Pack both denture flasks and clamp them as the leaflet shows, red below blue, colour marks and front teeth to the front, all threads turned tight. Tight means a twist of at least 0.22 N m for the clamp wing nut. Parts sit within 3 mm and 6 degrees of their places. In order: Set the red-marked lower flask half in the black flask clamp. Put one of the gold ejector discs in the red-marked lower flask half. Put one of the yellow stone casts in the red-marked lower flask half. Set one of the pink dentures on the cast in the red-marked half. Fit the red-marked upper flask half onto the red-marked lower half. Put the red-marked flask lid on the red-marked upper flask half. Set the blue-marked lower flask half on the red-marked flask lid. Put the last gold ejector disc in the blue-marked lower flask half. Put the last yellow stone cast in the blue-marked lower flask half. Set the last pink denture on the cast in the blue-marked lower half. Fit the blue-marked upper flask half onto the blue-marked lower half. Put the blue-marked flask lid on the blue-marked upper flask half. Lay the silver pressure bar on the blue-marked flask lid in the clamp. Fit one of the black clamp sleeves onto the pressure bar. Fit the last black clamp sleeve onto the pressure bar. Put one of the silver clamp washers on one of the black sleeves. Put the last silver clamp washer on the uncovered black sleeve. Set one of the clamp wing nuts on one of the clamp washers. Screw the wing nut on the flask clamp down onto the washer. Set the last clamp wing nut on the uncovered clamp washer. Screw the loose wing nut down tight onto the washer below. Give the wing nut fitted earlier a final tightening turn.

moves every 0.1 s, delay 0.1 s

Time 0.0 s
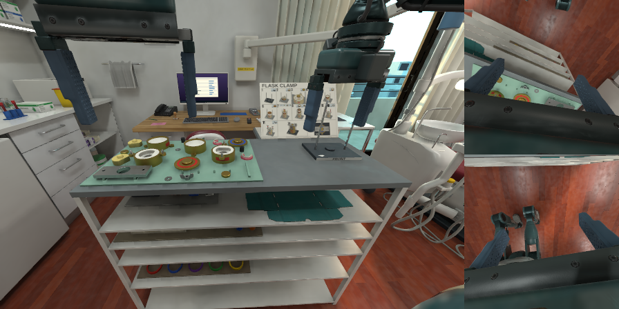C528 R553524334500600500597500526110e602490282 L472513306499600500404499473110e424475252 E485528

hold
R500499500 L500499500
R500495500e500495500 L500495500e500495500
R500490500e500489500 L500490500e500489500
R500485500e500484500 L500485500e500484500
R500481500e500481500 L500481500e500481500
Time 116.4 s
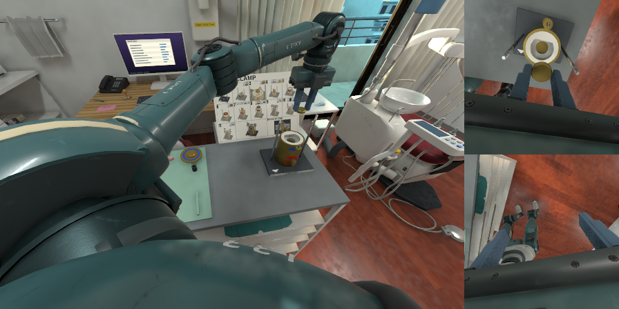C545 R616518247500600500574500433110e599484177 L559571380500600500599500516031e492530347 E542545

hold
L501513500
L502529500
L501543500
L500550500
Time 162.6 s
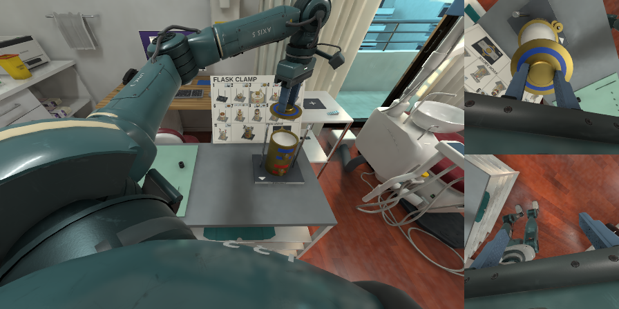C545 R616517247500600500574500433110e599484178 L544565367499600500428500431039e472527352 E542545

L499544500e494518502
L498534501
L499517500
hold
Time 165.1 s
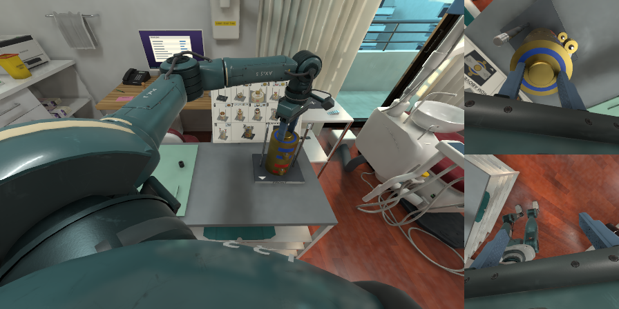C545 R616516247500600500574500433110e599484178 L547589366500600500428500431050e472536353 E542545

L499482500
L496468499500499500500
L489457498
L473461495500498500522
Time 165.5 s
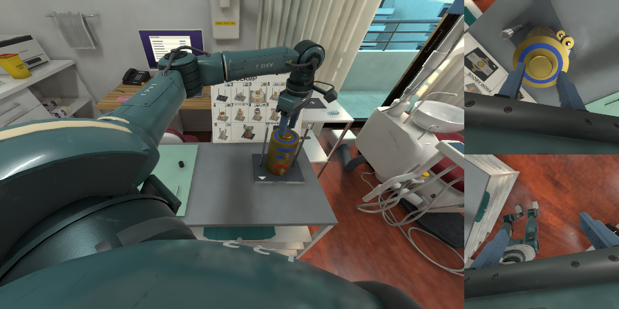C545 R616516247500600500574500433110e599484178 L546581366500600500428500430050e472533353 E542545

L454479491500496500500
L442494489500494500500
L437500488499494500500
L437503488499494501500
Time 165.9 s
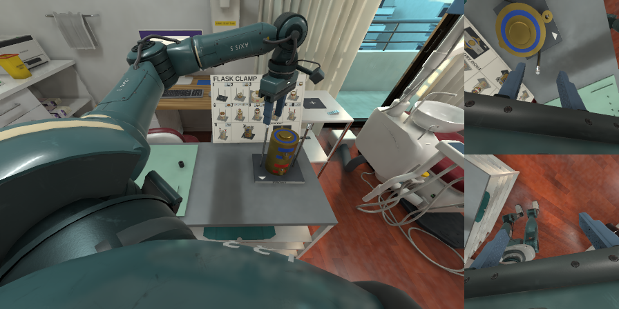C545 R616516247499600500574501433110e599484178 L528570363501600501432501426051e455530353 E542545

L438506488499493501500
L438508487499493501500
L437511487500493501500
L438512488500493501500
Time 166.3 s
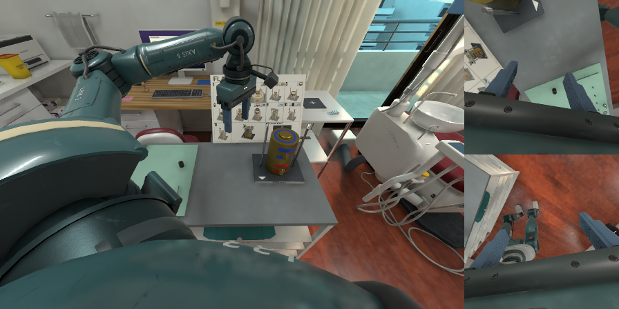C545 R616516247499600500574501433110e599484178 L501572357500600500440500420072e428534346 E542545

L439514488499493500500
L440515488499493500500
L439515488499493501500e454508449
Re499501501 L439514488500493501500e460510444
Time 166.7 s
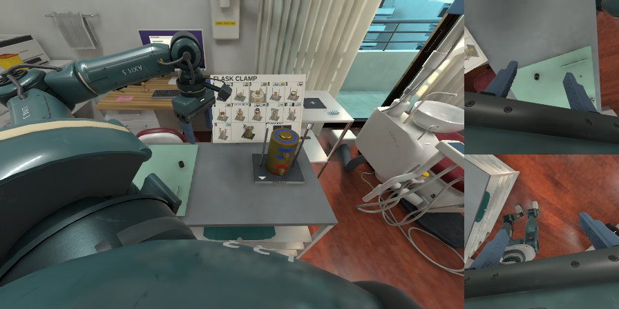C545 R616516247499600500574501433110e599484178 L474578352501600500449501414072e404537327 E542545

L440514488500493501500e467510441
L439514488500492501500e472508438
L439515488500492501500e479505438
L439514487500493501500e487506441
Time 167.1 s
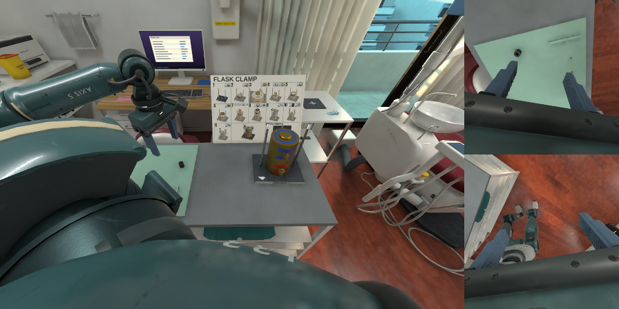C545 R616516247500600500574500433110e599484178 L448585347500600500459501409072e389541301 E542545

L440513488500493500500e492506443
L439514489500493500500e497504450
L438514490499493501500e499503456
L432513497500492501500e502503470
